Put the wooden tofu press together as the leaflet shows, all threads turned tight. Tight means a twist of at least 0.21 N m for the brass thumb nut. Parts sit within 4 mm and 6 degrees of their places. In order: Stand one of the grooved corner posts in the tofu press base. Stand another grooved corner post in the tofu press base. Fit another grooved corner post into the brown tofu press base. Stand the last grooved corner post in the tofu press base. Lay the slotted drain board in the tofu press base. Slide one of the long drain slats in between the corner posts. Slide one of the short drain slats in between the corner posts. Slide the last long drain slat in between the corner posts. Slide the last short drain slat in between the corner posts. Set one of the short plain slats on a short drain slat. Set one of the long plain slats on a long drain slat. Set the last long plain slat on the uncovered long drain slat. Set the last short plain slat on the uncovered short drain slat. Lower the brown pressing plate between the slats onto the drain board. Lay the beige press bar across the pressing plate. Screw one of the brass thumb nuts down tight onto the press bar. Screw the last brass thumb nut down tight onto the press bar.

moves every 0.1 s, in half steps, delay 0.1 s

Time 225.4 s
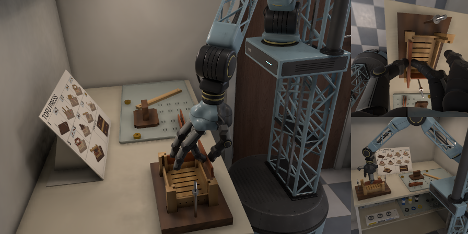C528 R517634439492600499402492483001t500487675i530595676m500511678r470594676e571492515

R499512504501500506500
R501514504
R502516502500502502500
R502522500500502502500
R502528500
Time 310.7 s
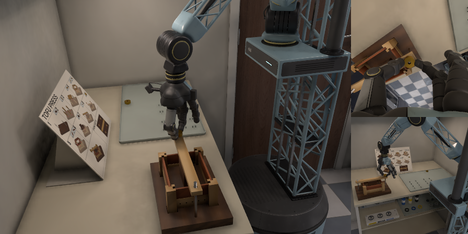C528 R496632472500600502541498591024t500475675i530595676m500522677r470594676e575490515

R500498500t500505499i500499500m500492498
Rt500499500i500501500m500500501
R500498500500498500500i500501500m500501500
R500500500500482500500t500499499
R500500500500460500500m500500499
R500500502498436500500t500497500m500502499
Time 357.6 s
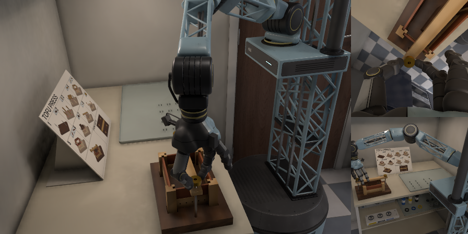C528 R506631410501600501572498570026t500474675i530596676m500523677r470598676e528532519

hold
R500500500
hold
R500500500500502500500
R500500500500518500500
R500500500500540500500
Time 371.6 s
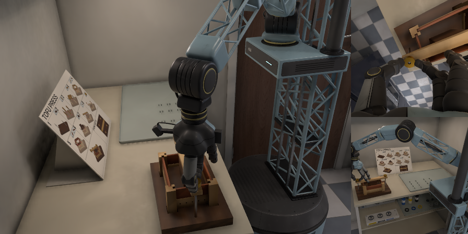C528 R506632411500600500529500596024t500475675i530595676m500522677r470601674e567518498

Rt500499500m500501500r500501500
R500496500500496500500r500499500
R500498500500480500500t500499500
R500498502500460500500m500500499r500498501
R500498502500436500500t500497500i500505498m500503500r500501500
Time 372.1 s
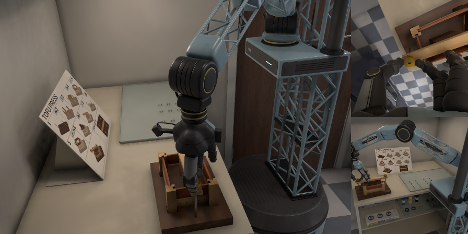C528 R506632411500600500519500598028t500473676i530595676m500525678r470601674e566517499

R500500502500418500500t500494500i500514493m500506500r500510494
R500500500500410500500t500493499i500517491m500507500r500514491
R500500500500410500500t500495500i500516490m500504500r500518487
R500500500500410500500t500498500i500516489r500513490
R500500502500410500500i500513490r500507495
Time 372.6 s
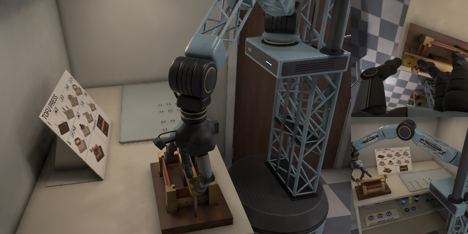C528 R506632411500600500446500584041t500466676i530613666m500531678r470616665e560517502

R500498500498410500500t500501500r500505496
R500498500498410500500r500505495
R500500500500410500500i500504497r500505495
R500500502500410500500
R500500500500410500500i500503497
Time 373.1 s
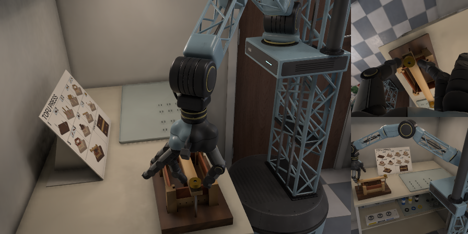C528 R506632410500600500401500515041t500467676i530623659m500531678r470623658e554517506

R500498502500410500500
R500500500500410500500e470508516
R500500500500410500500
R500498500500410500500
R500498500500410500500
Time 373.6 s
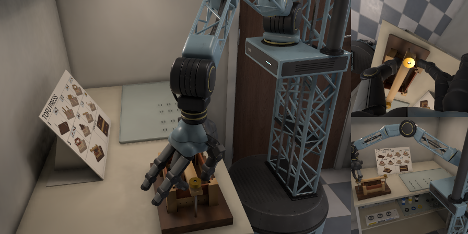C528 R506632410500600500423500436041t500467676i530625657m500531678r470624657e547519510

R502500500500410500500
R500500502500410500500
R500500502500410500500
R500500502500410500500
R500500500500410500500
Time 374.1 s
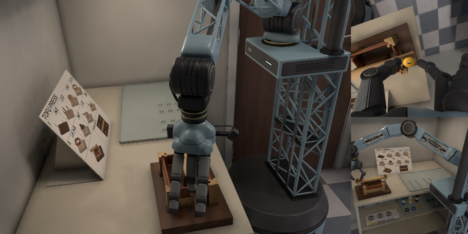C528 R506632410500600500496500400041t500467676i530625657m500531678r470624657e541521513

R500498500500410500500
R502498500500410500500
R502500502500410500500
R500502500500410500500e475518511
R500500500500410500500
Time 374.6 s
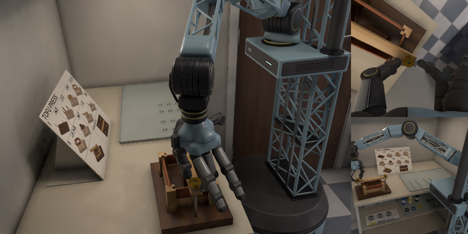C528 R506632410500600500572500431041t500467676i530625657m500531678r470624657e535524516

R500500502500410500500
R502500502500412500500
R500500500500414500500
R500498500500414500500
R502500500500414500500
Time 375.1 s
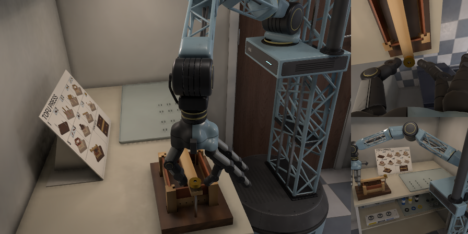C528 R506632410500600500600500506041t500467676i530625657m500531678r470624657e531528518

R500500502500414502500e481518510
R498500502500414500500
R500498502500418500500
R500500500500432500500
R502500500500450500500
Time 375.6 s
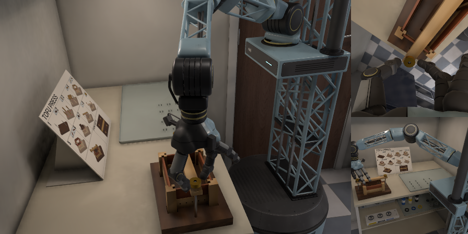C528 R506631411500600500566500575041t500467676i530625657m500531678r470624657e527532520

R500500500500474500500
hold
hold
hold
R500500502t500502500m500498500
R500502502t500505500m500495500
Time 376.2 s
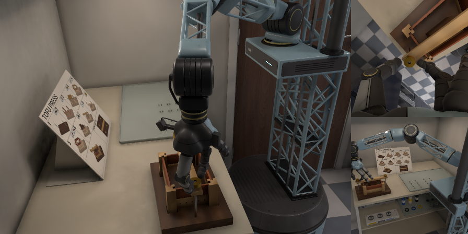C528 R506632411500600500553500585041t500467676i530625657m500531678r470624657e526533520

Rt500509500m500492500
Rt500511500m500490500
Rt500502499i500499501m500496499r500500501
R502498502500502500500t500507497i500495504m500489496r500497503
R502500502500520500500t500513494i500493506m500478491r500493506
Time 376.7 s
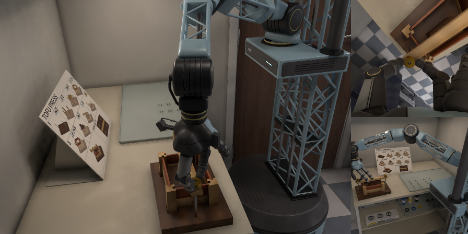C528 R506632411500600500553500585028t500473676i530624657m500524678r470625657e526533520

R500498500500540500500t500518493i500492506m500474489r500493506
R500496500500562500500i500492506r500492506
R500498500500578500500t500519493i500492506m500474489r500492506
R500496500500586500500i500492505r500492506e511486496
R500496500500586500500i500492505r500492505
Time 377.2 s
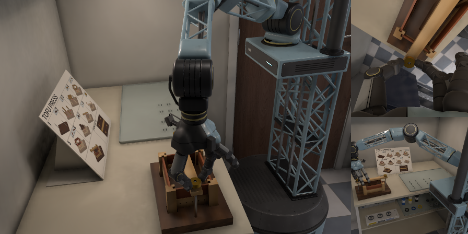C528 R506632411500600500588500548024t500475675i530613666m500522677r470614666e529530519

R500498500500586500500t500518494i500492505r500492505
R502496500500586502500i500492505r500492505
R500496500500588500500i500492505r500492505
R500496500500590500500i500491504r500492505
R500498500500590500500
